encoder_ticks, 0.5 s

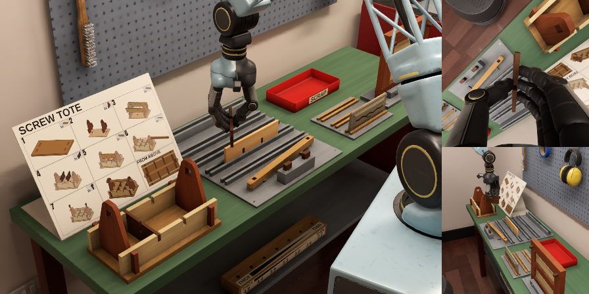R joints 36 35 12 106 -8 39 -51, 644 -276 199, 3 3 -100, 85 53 4, 0, tips 0 -13 175, 30 12 178, 0 11 178, -30 11 178. Torso joints 601. Camera -74 1000 1043, 43 -73 -54, -86 -50 0
2453,2448,2187,3257,1959,2490,1462,0,0,-13,175,30,12,178,0,11,178,-30,11,178,601

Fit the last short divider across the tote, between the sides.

2409,2416,2270,3286,1930,2506,1362,0,0,11,163,30,-2,173,0,-2,172,-30,-2,173,601
